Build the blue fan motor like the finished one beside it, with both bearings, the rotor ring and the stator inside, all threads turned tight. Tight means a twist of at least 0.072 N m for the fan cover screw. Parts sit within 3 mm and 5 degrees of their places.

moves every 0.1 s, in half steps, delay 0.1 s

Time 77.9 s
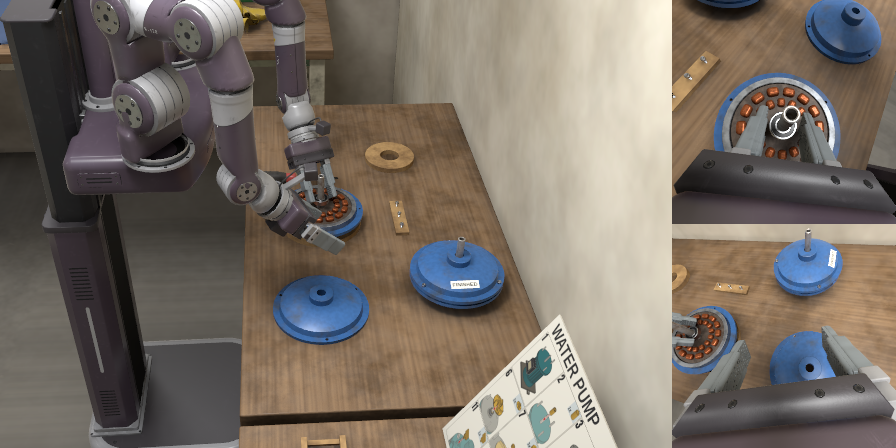C538 R503732540565570530542500409094e455624528 L499757599529574440410500457042e470645636

L497478500
L497486500
hold
hold
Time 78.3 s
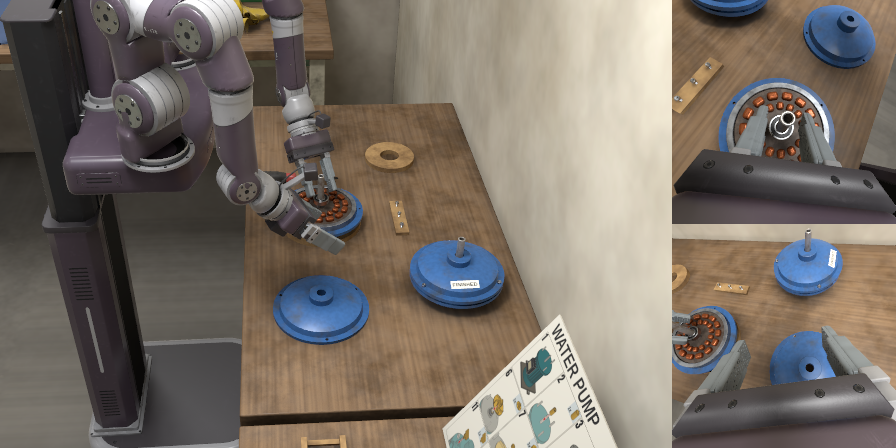C538 R503732540565570530542500409094e455624528 L499752599529574440410500457042e469641636

L499500501500500500480
hold
hold
hold
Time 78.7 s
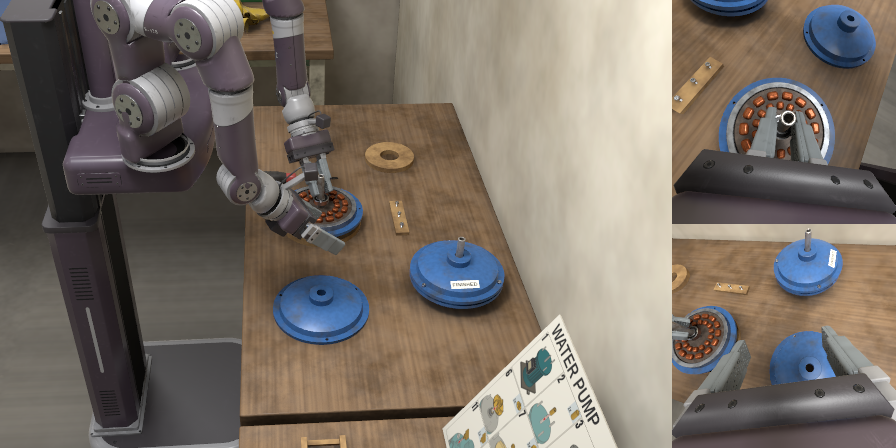C538 R503732540565570530542500409094e455624528 L499752599529574440410500457022e469641636

hold
L499506501
L499512501
L499516501
L499516501
L497522500
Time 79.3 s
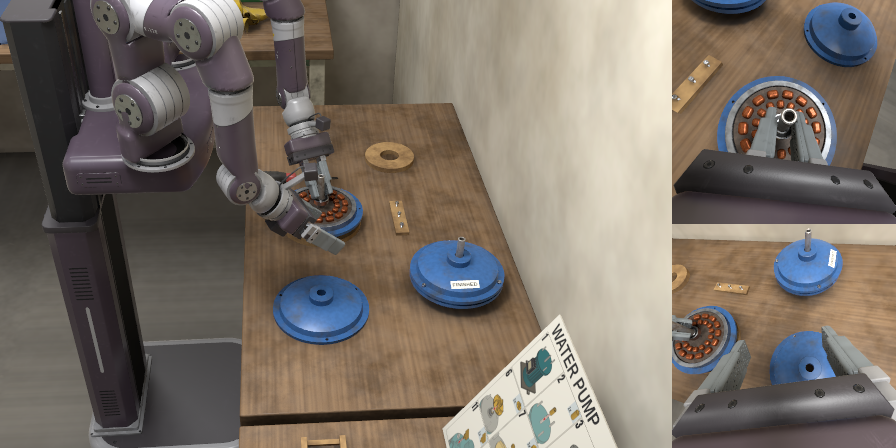C538 R503732540565570530542500409094e455624528 L499754600529574440410500457022e469643636

L499526501
L499526501
L503500500500500500500
hold
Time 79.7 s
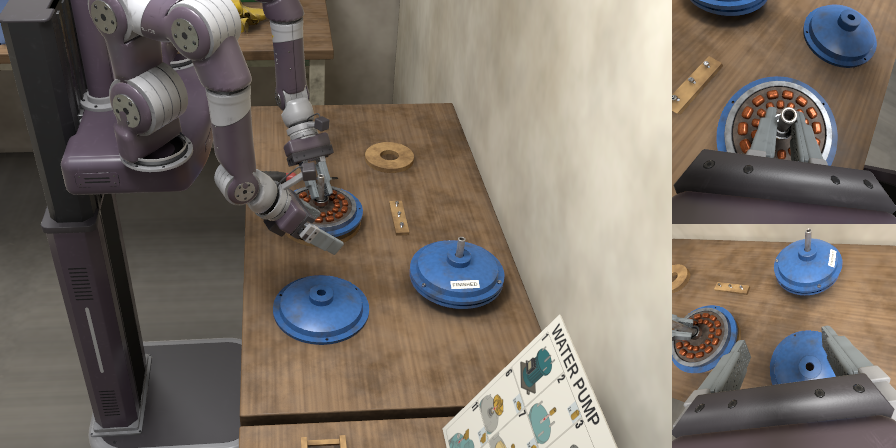C538 R502732540565569530542500409094e455624528 L499754599530573438410501457022e470644637

hold
L500502503
hold
R499500499500500500478 L500500503
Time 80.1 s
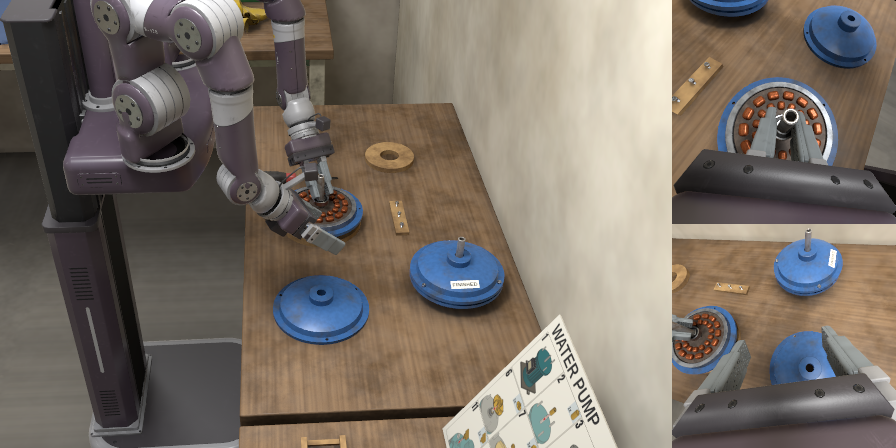C538 R503732540565570530542500409094e455624528 L499754599530573438410500457022e470644637

R494516489499504504500e511508488 L495486511
R488536475496508510500 L488466527
R482558458493512516500 L480446544
R476574447492516520500 L473434560
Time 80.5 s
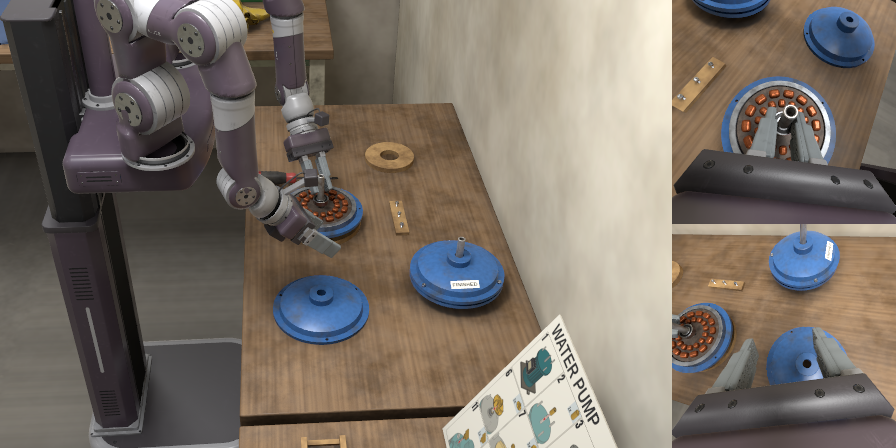C538 R502736537564572528540500408072e457626526 L498751602530573439410501457022e469640639

R483568459493514516500 L478442581501484501500
R498554479e524542484 L487462598503464503500
R503532494497502503500 L495476608503450503500
L496480612503446503500
